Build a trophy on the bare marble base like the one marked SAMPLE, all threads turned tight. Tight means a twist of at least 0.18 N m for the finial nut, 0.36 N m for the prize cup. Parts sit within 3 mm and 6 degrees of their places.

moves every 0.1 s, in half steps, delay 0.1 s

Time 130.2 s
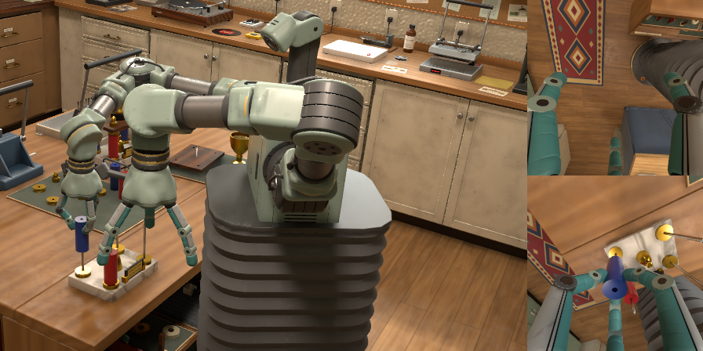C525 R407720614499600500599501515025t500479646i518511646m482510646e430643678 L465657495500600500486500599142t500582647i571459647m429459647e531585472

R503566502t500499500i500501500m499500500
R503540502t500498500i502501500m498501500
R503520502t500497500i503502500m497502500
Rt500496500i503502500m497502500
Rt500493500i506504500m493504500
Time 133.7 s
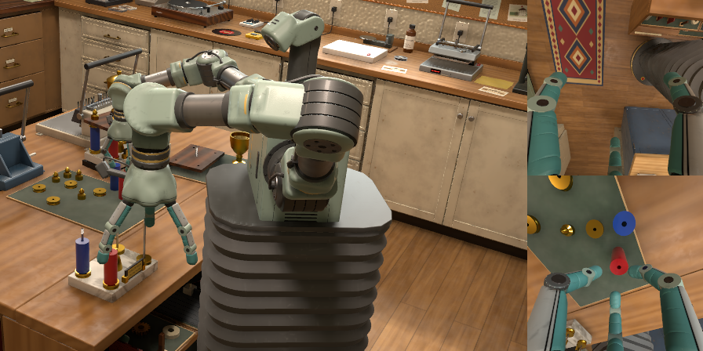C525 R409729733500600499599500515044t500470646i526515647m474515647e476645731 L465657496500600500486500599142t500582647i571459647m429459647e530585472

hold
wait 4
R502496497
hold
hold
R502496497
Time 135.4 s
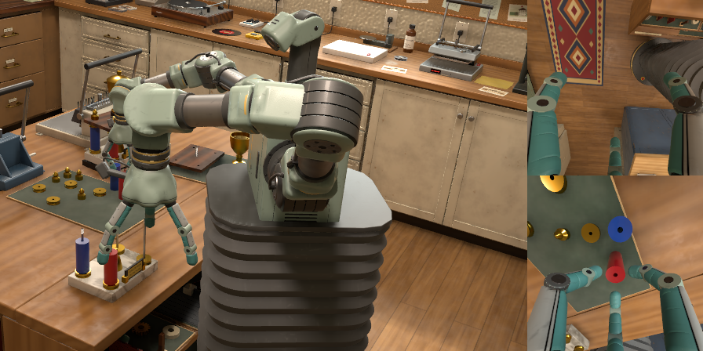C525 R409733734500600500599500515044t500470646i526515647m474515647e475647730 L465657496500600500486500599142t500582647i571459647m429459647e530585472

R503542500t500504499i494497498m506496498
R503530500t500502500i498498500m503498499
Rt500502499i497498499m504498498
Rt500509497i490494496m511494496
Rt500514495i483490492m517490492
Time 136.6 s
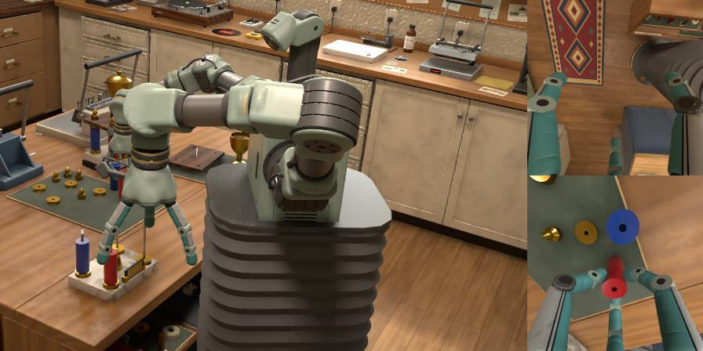C525 R410739733500600500599500515025t500478646i518511646m483510645e474649730 L465657496500600500486500599142t500582647i571459647m429459647e530585472

R538384390
R543382376
R545384370
R547386367
R547388367
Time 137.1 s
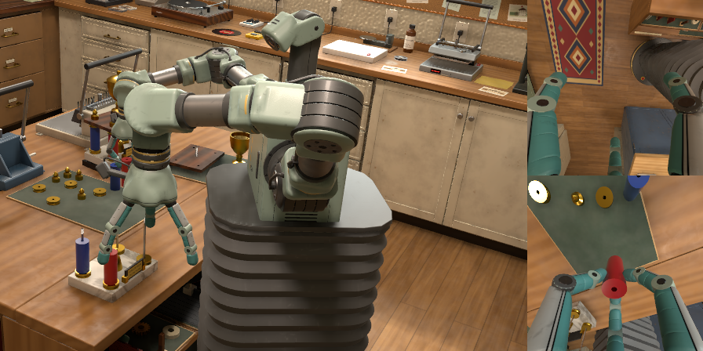C525 R416718713499600500599501515025t500478646i518511646m483510645e482643734 L465657496500600500486500599142t500582647i571459647m429459647e530585472

R549390364e478462487
R550400359e462460481
R553414352e446456469
R556440344
R558464338
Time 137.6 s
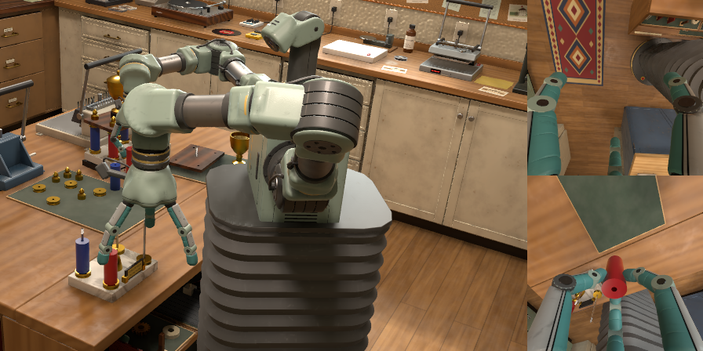C525 R424698686499600500599501515025t500478646i518511646m483510645e478637732 L465657496500600500486500599142t500582647i571459647m429459647e530585472

R560484334i484489491m517489491
R560494332
R560502334
R558506341
R551514362e394494394
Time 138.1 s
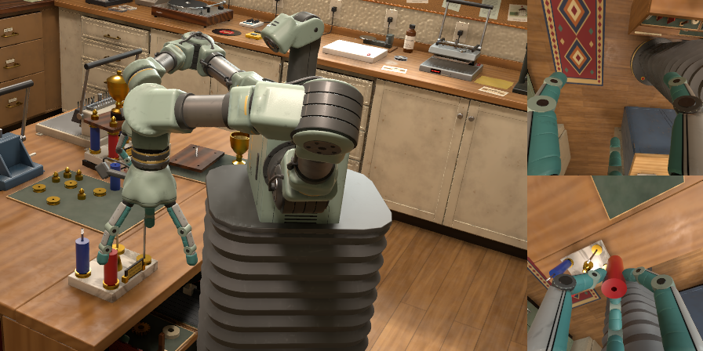C525 R435694655499600501599501515025t500478646i518510646m483510646e460631720 L465657496500600500487500599142t500582647i571459647m429459647e531585472

R541518390e415500406
R527514431
R517508465
R508502489498500499500
hold
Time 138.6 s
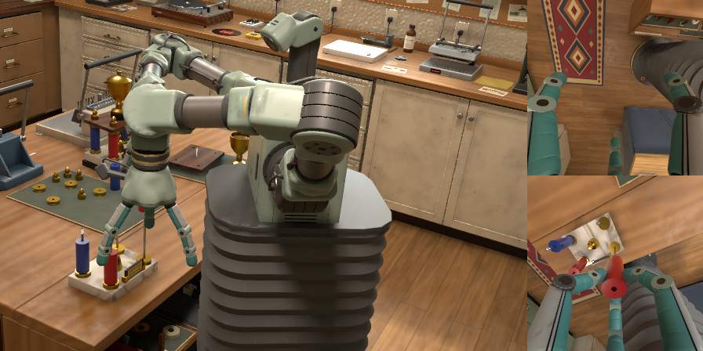C525 R442697634499600501599500515025t500478646i518510646m483510646e444630704 L465657495500600500486500599142t500582647i571459647m429459647e531585472

Rm516488491
hold
hold
hold
R503498502
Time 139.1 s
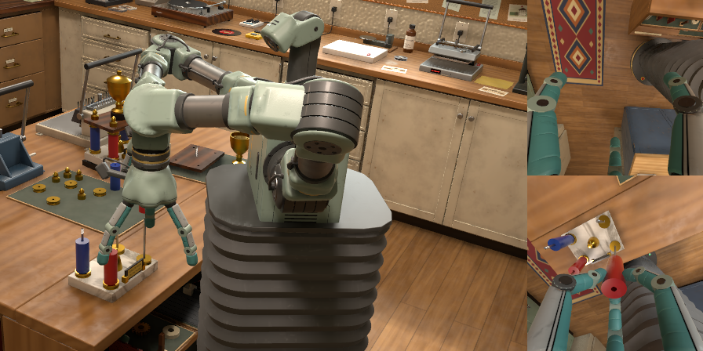C525 R442697634500600500599500515025t500478646i518510646m483510646e444631703 L465657496500600500486500599142t500582647i571459647m429459647e531585472

R502498504
hold
hold
hold
R503514502499500502500
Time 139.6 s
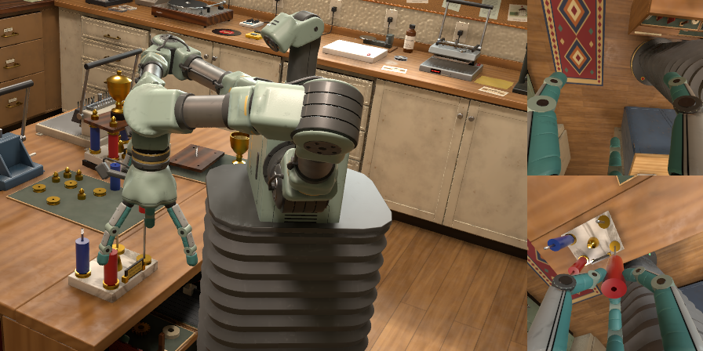C525 R442697634500600500599500515025t500478646i518510646m483510646e444631704 L465657496500600500486500599142t500582647i571459647m429459647e531585472

R503530502
R503540502
R503538502499500502500
R503526502
hold
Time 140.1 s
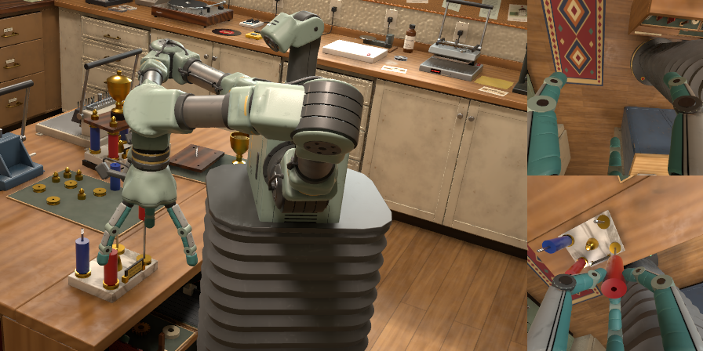C525 R442703634499600500599501515025t500478646i518510646m483510646e444634704 L465657495500600500486500599142t500582647i571459647m429459647e531585472

hold
hold
hold
R502526501
R502554501
R502588501
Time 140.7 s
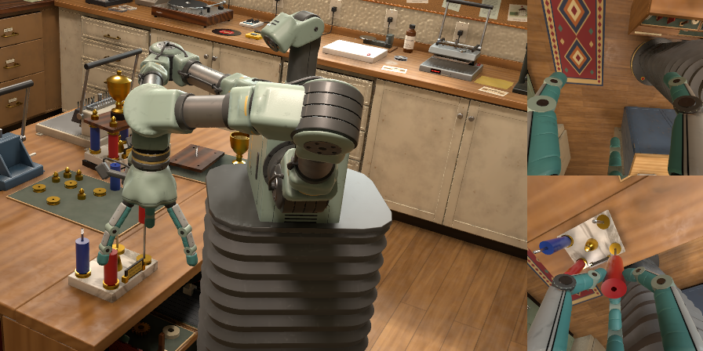C525 R442706634499600499599501515025t500478646i518510646m483510646e444636704 L465657495500600500486500599142t500582647i571459647m429459647e531585472

R502606501
R502612501t500516493i484489491
R504608501t500512495i488491494m512491493
R504588501t500504498i496497498m504497498
R502566501t500499500i501500500m499500500e497538490
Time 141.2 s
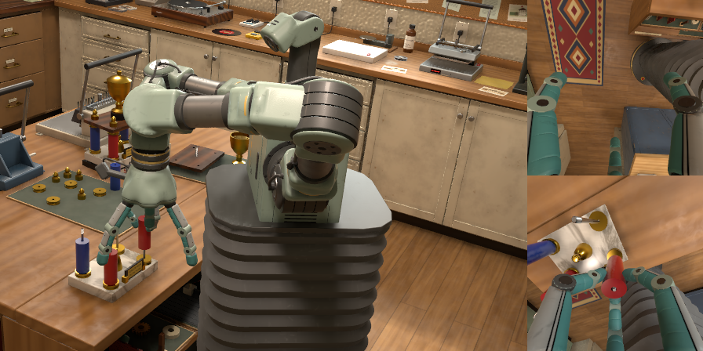C525 R442726634499600500599501515025t500478646i518510646m483510646e442648703 L465657495500600500486500599142t500582647i571459647m429459647e531585472

R502540501t500498500i502501500m498501500
Rt500497500i502502500m498501500
Rt500496500i503502500m497502500
Rt500494500i507504500m492504500
Rm493504500
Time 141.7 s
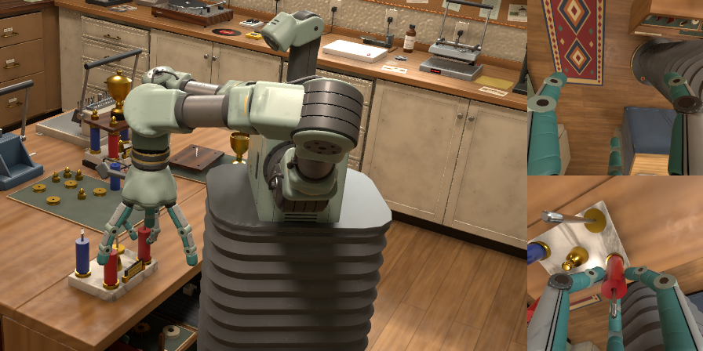C525 R442733634499600499599501515034t500473646i521512646m479512646e442653701 L465657495500600500486500599142t500582647i571459647m429459647e531585472

Rt500497500
R503494502
R502470504
R501438506
R496402512
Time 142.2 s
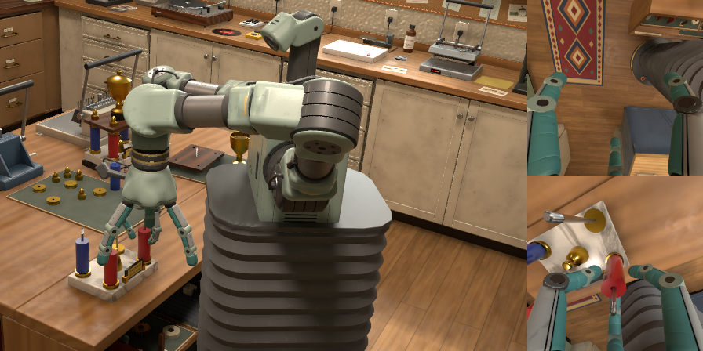C525 R442731634499600499599501515046t500469646i527515646m473515646e442653702 L465657495500600500486500599142t500582647i571459647m429459647e531585472

R493378524
R486384544t500504499i495497499m504498499
R477406567t500500501i501500500m500501500
R467444599t500503499i496498499m504498499
R455476627t500499501i502501501m499501501
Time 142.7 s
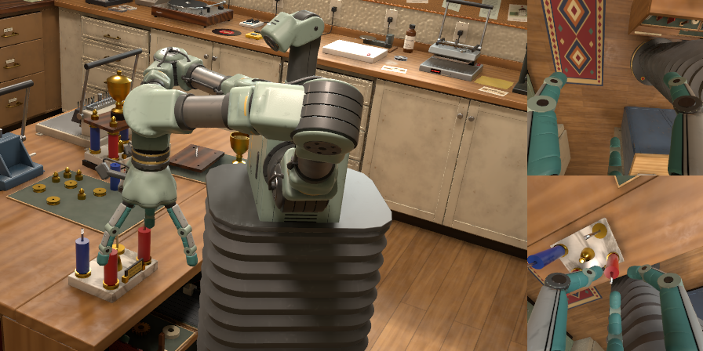C525 R439712641499600499599501515043t500470647i525514646m475515646e447641709 L465657495500600500486500599142t500582647i571459647m429459647e531585472

R447502648t500499500i501501501
R442516659
R441524664
R441526664e584510551
R441526664
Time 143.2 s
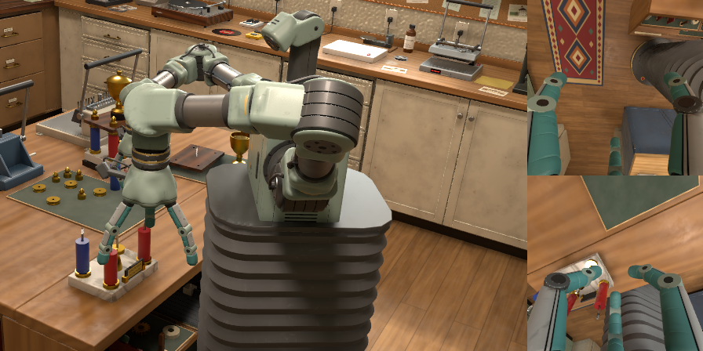C525 R429713670499600499599501515044t500469647i526515647m474515647e467640726 L465657496500600500486500599142t500582647i571459647m429459647e531585472

R441526664
R441526664
R440526666503500500500
R441528667
R443528665
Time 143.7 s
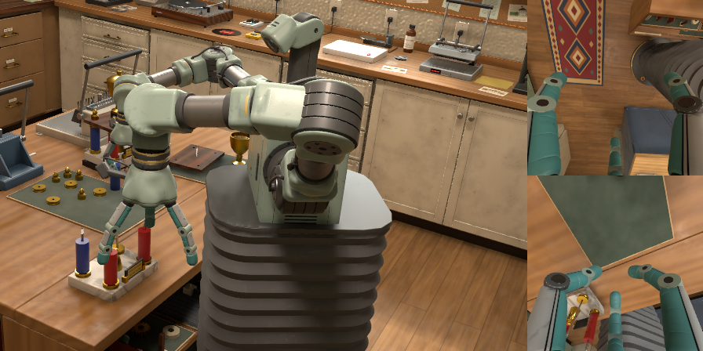C525 R417718701500600499599500515044t500469647i526515647m474515647e478643732 L465657496500600500487500599142t500582647i571459647m429459647e531586472

R441526664e476504488
R442526662e459502478
R444526656e442506471
R448528647e431518459
R455530627
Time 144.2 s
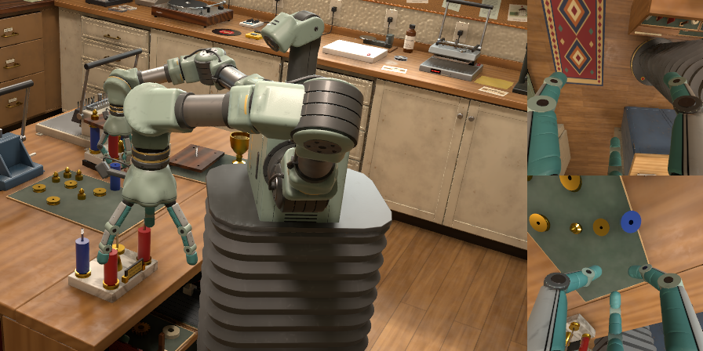C525 R406724733501600499599500515044t500469647i526515647m474515647e474644730 L465657496500600500486500599142t500582647i571459647m429459647e531585472

R462530603
R476522569
hold
R497502515
hold
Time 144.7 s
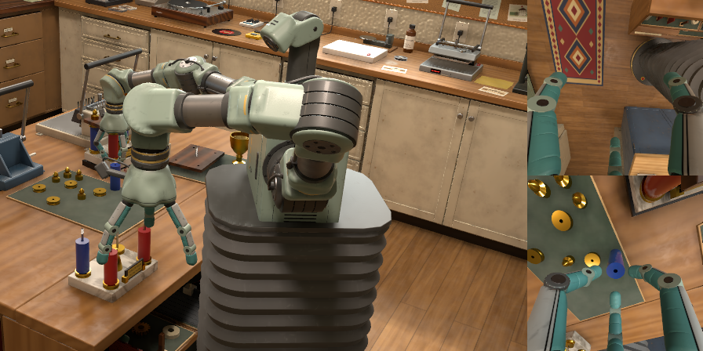C525 R399729749500600499599500515044t500469647i526515647m474515647e462650722 L465657496500600500486500599142t500582647i571459647m429459647e531585472

hold
hold
R502512497
R503528495
R503542495
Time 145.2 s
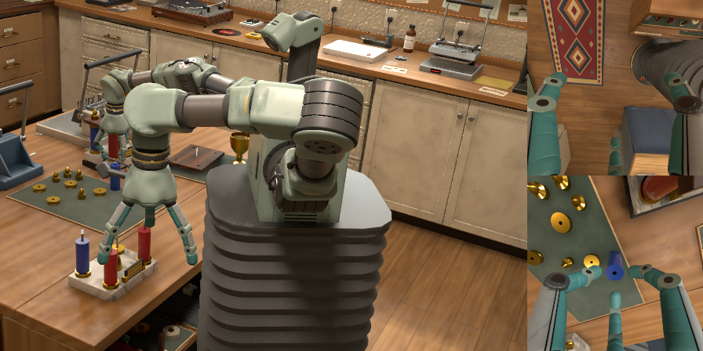C525 R399730749500600500599500515044t500469647i526515647m474515647e461650722 L465657496500600500486500599142t500582647i571459647m429459647e531585472

R503548495t500504500i496498500m503498500
R502546497t500512500i490494500m509494500
R502542497t500504499i494497498m505497498
R504530498t500502500i498499500m502499500
Rt500502499i498499499m502499499
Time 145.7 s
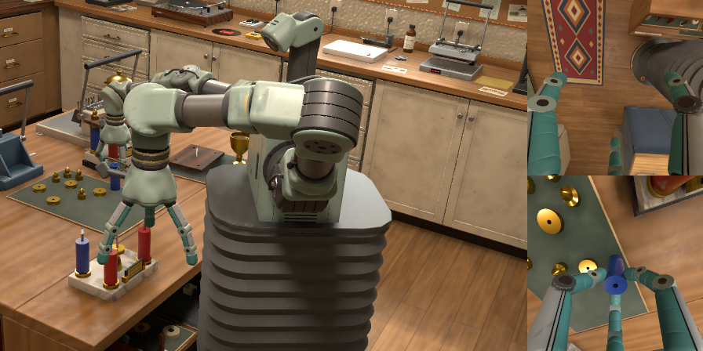C525 R399740749500600500599500515030t500476646i520512646m480512646e459656720 L465657496500600500486500599142t500582647i571459647m429459647e531585472

R503504500t500509498i490494497m509495497
Rt500514495i483490492m516491493
Rt500513495m516491492
Ri484490491
Rm516491492
Rt500512494i483490491
R503496495t500513494
Rm517491492
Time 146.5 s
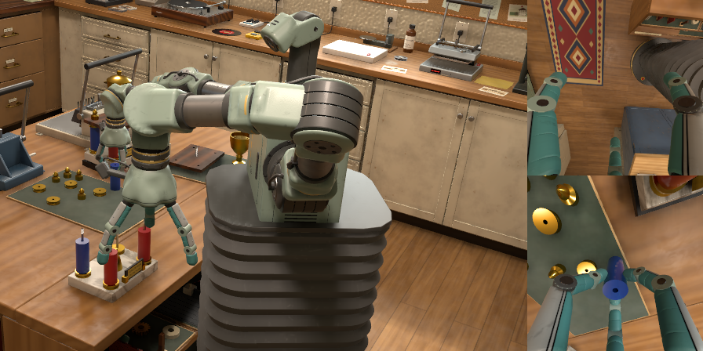C525 R399741749500600500599500515026t500479646i518511646m482510646e458657719 L465657496500600500486500599142t500582647i571459647m429459647e531585472

R503494495i482489490m517491491
Rt500513494
hold
hold
R507472483
R511444466
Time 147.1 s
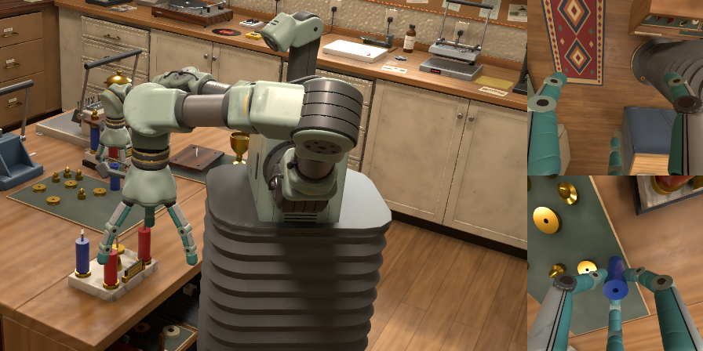C525 R399741748500600500599500515025t500479646i518511646m482510646e459657719 L465657496500600500486500599142t500582647i571459647m429459647e531585472

R518414437
R523396411
R528388388
R532386371
R533386362
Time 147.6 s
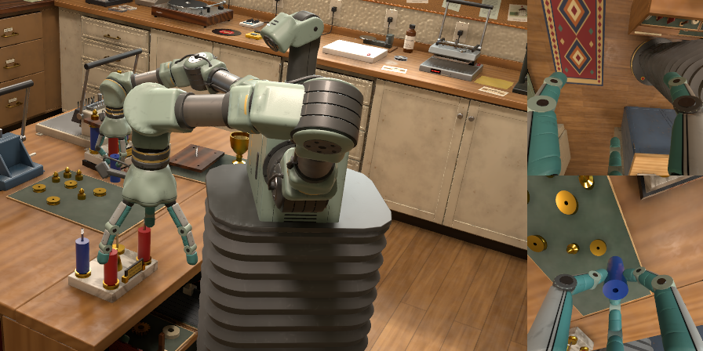C525 R402727737500600500599500515025t500479646i518511646m482510646e469646727 L465657496500600500486500599142t500582647i571459647m429459647e531585472

R533386359
R534386358
R535388356
R536398352
R538414346e471460479
